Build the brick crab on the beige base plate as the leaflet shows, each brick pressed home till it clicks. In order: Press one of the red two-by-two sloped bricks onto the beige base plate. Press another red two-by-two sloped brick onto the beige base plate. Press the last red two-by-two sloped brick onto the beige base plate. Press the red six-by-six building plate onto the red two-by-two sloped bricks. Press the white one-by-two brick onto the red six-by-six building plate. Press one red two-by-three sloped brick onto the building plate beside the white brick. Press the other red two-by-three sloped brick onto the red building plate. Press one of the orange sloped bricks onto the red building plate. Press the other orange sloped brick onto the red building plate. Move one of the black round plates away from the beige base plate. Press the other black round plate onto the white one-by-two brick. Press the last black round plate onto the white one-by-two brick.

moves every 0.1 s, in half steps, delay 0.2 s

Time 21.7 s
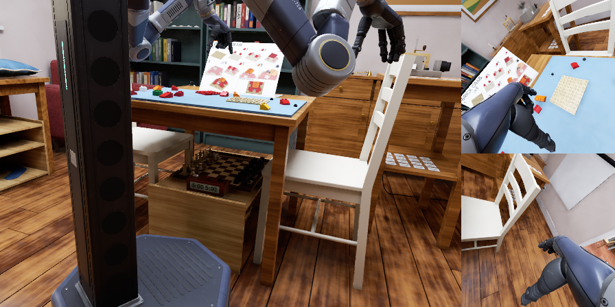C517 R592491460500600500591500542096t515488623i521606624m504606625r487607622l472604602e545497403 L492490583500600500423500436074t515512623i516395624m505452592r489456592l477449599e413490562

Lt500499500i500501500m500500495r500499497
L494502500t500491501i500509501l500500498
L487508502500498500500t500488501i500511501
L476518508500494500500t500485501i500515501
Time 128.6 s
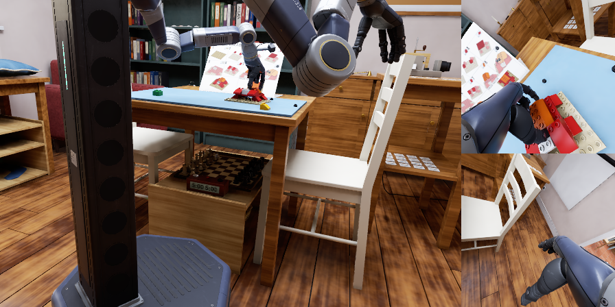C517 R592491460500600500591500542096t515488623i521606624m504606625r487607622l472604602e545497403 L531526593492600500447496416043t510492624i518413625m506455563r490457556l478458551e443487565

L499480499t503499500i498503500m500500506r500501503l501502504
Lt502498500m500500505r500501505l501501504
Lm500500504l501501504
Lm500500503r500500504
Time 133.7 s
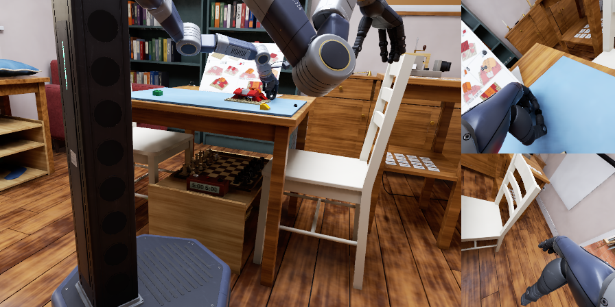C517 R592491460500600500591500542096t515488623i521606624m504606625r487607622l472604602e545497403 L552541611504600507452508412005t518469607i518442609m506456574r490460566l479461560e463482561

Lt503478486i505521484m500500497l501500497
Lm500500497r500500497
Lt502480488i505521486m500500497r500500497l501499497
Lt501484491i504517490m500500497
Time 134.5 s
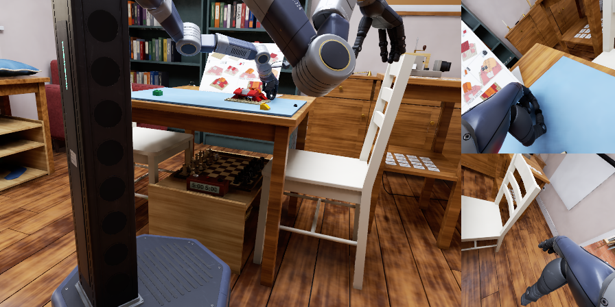C517 R592491459500600500591500542096t515488623i521606624m504606625r487607622l472604602e545497403 L552541611504600507452508412004t518467607i518442609m506456568r490460560l479460554e462482561

L499456499t501482488i504519487m500500497r500499497l500499498
L494438495t501486492i503515491m500500497l500499498
L481426480t500489493i502513492m500499498r500499498e471488523
L461422462t501487492r499499499l500499499
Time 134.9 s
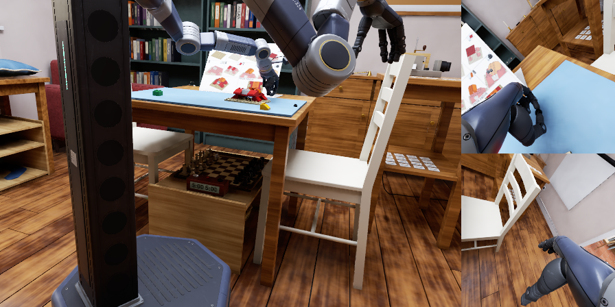C517 R592491460500600500591500542096t515488623i521606624m504606625r487607622l472604602e545497403 L552535611504600507452508412004t518467607i519442609m506456564r490459557l478459552e462482562

L440436444t501485491i503516490r499498500
L426454430t502483490i500518488
L421464423t503481488i500520485e435528500
L424468423t503479486i504522483e440524497
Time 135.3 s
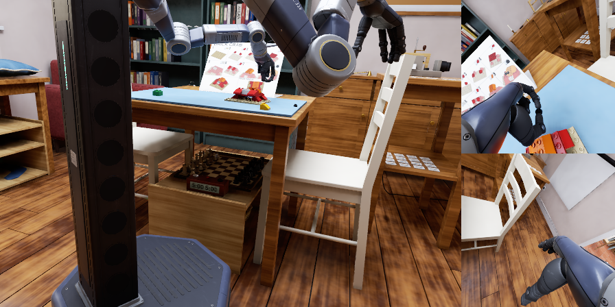C517 R592491460500600500591500542096t515488623i521606624m504606625r487607622l472604602e545497403 L543520602504600507452509412004t517467607i521442609m506455562r490457556l478458550e452482566

L427484426t503477484i505524481e446528489
L431502433i505524481e449532481
L455530457499502501500
L482554481
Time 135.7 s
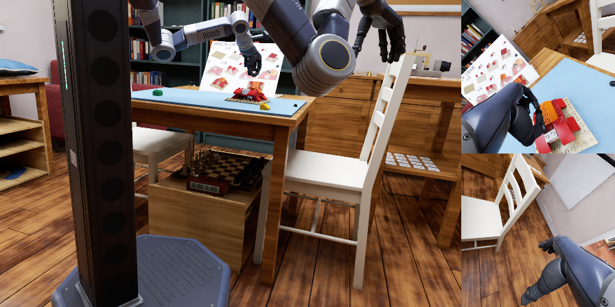C517 R592490460500600500591500542096t515488623i521606624m504606625r487607622l472604602e545497403 L525515584505600507452509413004t517467607i519442609m506455562r490457556l478458550e435491564

L496550496t503478485i505523482
L499530499t502482488i504519486m500499499r500499499
L499512499t502487492i503515490r500499498l500499499
L499504499t501489493i502513491r500500499
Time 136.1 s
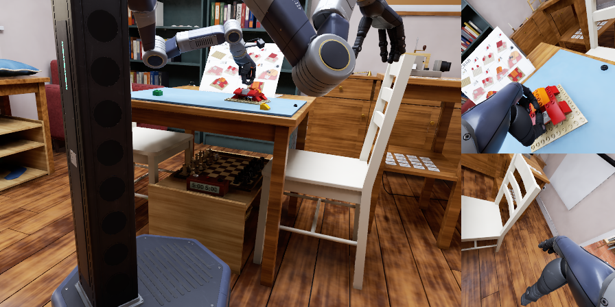C517 R592491460500600500591500542096t515488623i521606624m504606625r487607622l472604602e545497403 L523524582504600507452508413004t518467607i518442609m506455562r490457556l478458550e431496559

hold
Lm500501501l501501501
L499500499
L496506499t502491496i498506498r500500501
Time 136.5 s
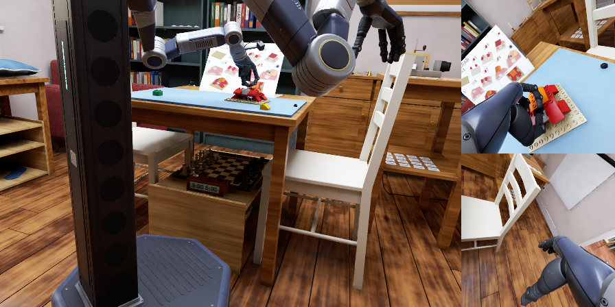C517 R592490460500600500591500542096t515488623i521606624m504606625r487607622l472604602e545497403 L523525582504600507452508413000t518462604i524450605m506454561r490457555l478457550e431496559

L496510499t500502503i496498504m500501512r500503511l501503509
L497506500t500500503m500501512l501503509
Lt501498502
Lt501496501
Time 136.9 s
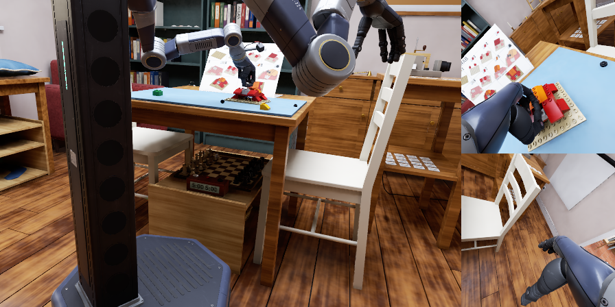C517 R592491460500600500591500542096t515488623i521606624m504606625r487607622l472604602e545497403 L523527582504600507452508413000t517461605i520450606m506457568r490459561l479460555e431496559

Lt500498499i500502499
Lt500498498i500503498m500500497r500500497l500499498
L499494499t500499499i500502499m500500498r500500498l500500498
L499484499t500504501i499496500l500500499
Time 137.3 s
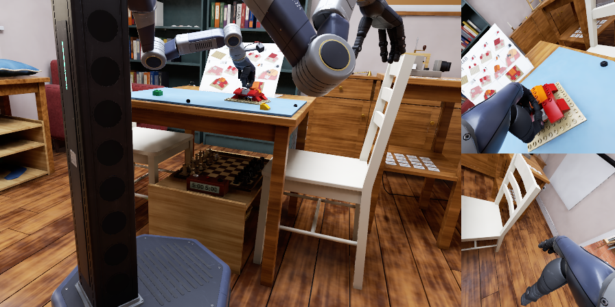C517 R592491460500600500591500542096t515488623i521606624m504606625r487607622l472604602e545497403 L523527582504600507452508413000t517460607i519448608m506456574r490460566l479461559e431497559

L499476499t500510501i498488501m500500502r500500502l500500501
L499470499t500512500i498484500l500500502
L499470499t500510501
L499476499t500505500
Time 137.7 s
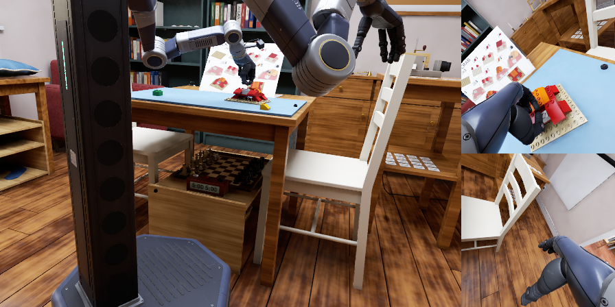C517 R592491460500600500591500542096t515488623i521606624m504606625r487607622l472604602e545497403 L523523582504600507452508413002t517466607i518442608m507456573r490460565l478461558e431496559

L499484499
Lt500501499
hold
hold
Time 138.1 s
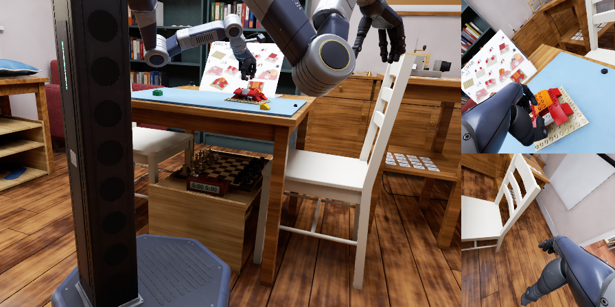C517 R592491460500600500591500542096t515488623i521606624m504606625r487607622l472604602e545497403 L523519582504600507452508413014t517473607i517432608m507456574r490460566l478461559e433494561

hold
hold
hold
hold
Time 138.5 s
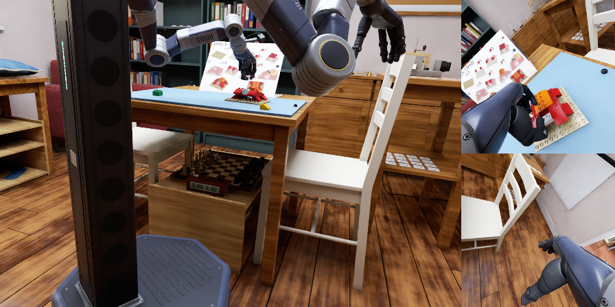C517 R592491460500600500591500542096t515488623i521606624m504606625r487607622l472604602e545497403 L523519582504600507452508413015t517474606i517432608m507456574r490460566l478461559e433494561

hold
hold
hold
hold
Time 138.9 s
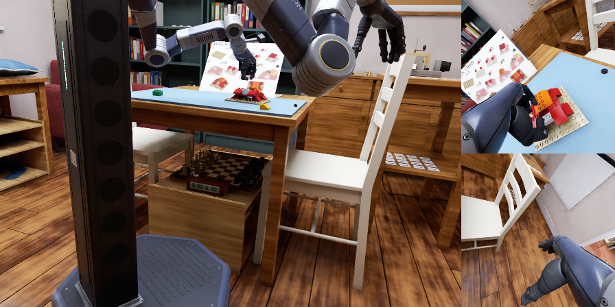C517 R592491460500600500591500542096t515488623i521606624m504606625r487607622l472604602e545497403 L523519582504600507452508413015t517474606i517432608m507456574r490460566l478461559e433494561

hold
hold
hold
hold
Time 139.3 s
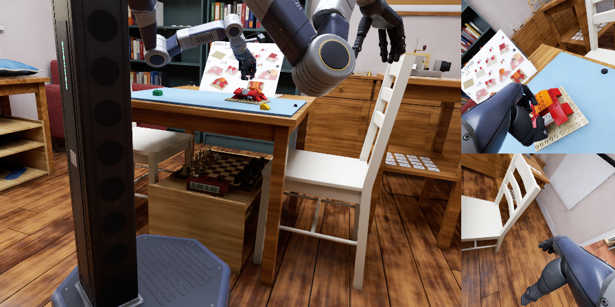C517 R592491460500600500591500542096t515488623i521606624m504606625r487607622l472604602e545497403 L523519582504600507452508413015t517474606i517432608m507456574r490460566l478461559e433494561

hold
hold
hold
hold
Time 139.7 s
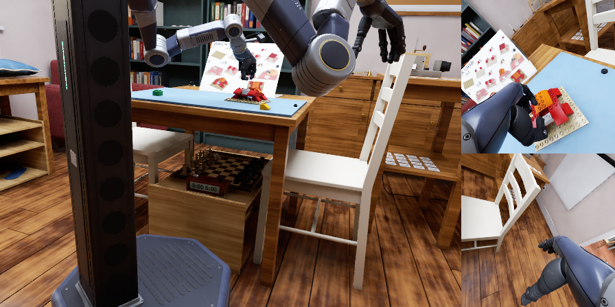C517 R592491460500600500591500542096t515488623i521606624m504606625r487607622l472604602e545497403 L523519582504600507452508413015t517474606i517432608m507456574r490460566l478461559e432494561

hold
hold
hold
hold
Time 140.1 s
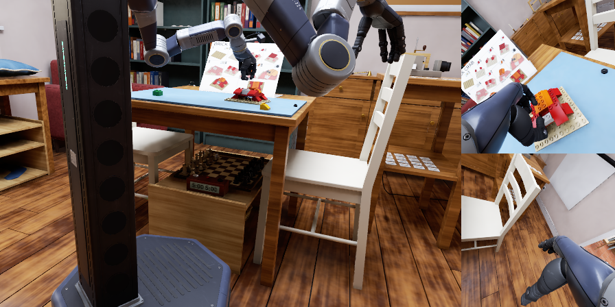C517 R592491460500600500591500542096t515488623i521606624m504606625r487607622l472604602e545497403 L523519582504600507452508413015t517474606i517432608m507456574r490460566l478461559e432494561

hold
hold
hold
hold
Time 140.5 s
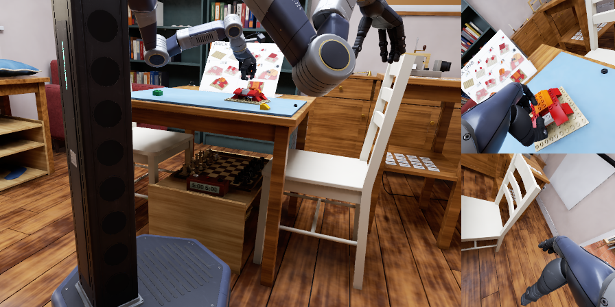C517 R592491460500600500591500542096t515488623i521606624m504606625r487607622l472604602e545497403 L523519582504600507452508413015t517474606i517432608m507456574r490460566l478461559e432494561

hold
hold
hold
hold
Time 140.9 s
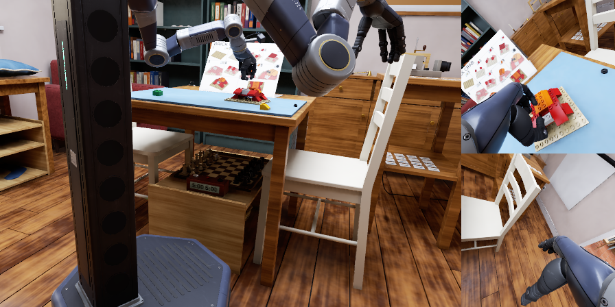C517 R592491460500600500591500542096t515488623i521606624m504606625r487607622l472604602e545497403 L523519582504600507452508413015t517474606i517432608m507456574r490460566l478461559e432494561

hold
hold
hold
hold
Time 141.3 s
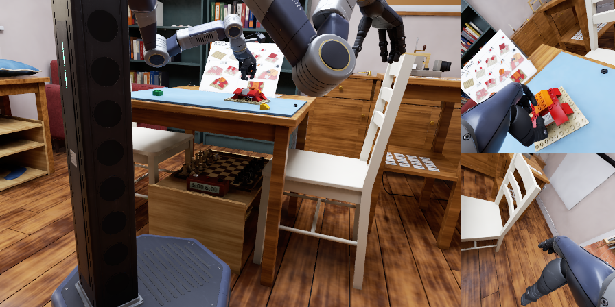C517 R592491460500600500591500542096t515488623i521606624m504606625r487607622l472604602e545497403 L523519582504600507452508413015t517474606i517432608m507456574r490460566l478461559e432494561

hold
hold
hold
hold
